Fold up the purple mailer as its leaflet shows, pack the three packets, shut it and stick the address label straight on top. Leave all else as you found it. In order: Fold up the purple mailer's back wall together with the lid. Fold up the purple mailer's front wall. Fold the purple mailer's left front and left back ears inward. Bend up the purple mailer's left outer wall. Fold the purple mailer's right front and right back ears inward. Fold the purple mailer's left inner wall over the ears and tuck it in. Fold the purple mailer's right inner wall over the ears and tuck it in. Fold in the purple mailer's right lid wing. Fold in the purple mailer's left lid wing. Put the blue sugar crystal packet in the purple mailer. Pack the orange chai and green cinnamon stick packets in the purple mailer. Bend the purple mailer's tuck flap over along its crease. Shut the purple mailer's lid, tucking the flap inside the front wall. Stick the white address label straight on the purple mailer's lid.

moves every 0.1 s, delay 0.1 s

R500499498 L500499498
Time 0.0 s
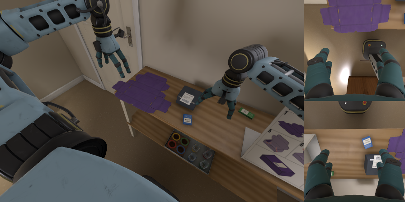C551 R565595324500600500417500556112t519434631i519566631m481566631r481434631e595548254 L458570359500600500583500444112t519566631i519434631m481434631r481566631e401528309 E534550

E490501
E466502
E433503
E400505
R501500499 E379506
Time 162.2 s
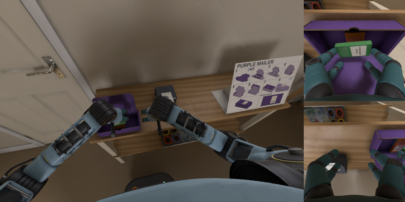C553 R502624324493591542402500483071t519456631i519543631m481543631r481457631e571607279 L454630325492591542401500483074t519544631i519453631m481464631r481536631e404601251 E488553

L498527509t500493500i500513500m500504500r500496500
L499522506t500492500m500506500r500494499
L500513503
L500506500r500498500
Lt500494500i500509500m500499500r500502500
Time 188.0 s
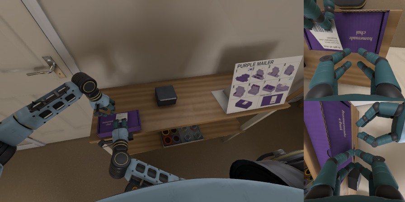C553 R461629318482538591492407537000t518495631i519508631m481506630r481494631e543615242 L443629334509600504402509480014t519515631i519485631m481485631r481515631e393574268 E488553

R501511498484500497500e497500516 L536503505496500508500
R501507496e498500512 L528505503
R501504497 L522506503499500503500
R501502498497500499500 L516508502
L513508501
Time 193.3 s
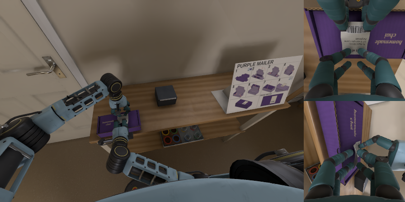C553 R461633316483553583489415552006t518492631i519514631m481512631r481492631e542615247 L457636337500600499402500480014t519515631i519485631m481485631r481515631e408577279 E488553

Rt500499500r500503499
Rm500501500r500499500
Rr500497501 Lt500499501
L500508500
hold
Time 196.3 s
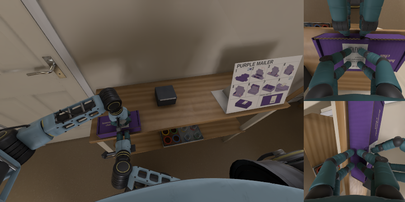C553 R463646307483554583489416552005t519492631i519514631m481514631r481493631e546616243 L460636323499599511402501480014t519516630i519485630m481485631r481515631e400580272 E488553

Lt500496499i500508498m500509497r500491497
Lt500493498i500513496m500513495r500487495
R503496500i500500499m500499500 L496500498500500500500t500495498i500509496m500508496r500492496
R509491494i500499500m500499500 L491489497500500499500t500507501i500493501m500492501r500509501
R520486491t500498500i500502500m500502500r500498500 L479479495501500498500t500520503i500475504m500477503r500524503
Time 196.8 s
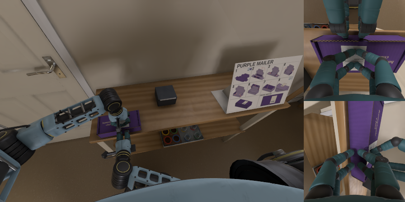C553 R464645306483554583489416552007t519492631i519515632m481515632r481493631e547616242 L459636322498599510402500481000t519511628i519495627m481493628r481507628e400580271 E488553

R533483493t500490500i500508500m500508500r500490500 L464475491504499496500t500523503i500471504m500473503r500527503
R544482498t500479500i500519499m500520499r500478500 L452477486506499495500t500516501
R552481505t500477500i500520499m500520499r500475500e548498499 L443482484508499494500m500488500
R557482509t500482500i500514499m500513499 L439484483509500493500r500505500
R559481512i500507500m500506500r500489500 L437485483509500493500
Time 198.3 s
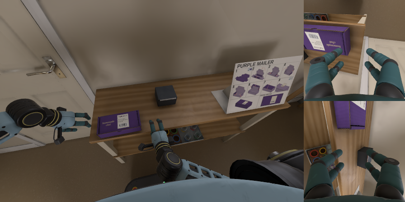C553 R503630310483553583489415552054t519465631i519535631m481535631r481465631e584610240 L416622312515594530404521481054t519535631i519465632m481465631r481535631e372558229 E488553

R501500499
R501501498 L502500499
hold
hold
hold
hold
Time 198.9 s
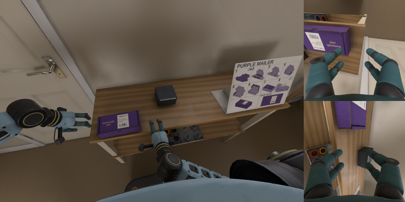C553 R503631310483553583489415552054t519465631i519535631m481535631r481465631e584610240 L416622311515594530404521481054t519535631i519465632m481465631r481535631e372558229 E488553

hold
hold
hold
hold
hold
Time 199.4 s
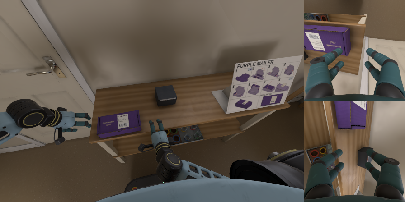C553 R503631310483553583489415552054t519465631i519535631m481535631r481465631e584610240 L416622312515594530404521481054t519535631i519465632m481465631r481535631e372558229 E488553

hold
hold
hold
hold
hold
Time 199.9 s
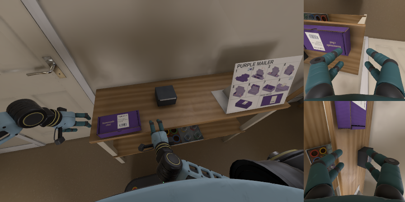C553 R503631310483553583489415552054t519465631i519535631m481535631r481465631e584610240 L416622312515594530404521481054t519535631i519465632m481465631r481535631e372558229 E488553

done
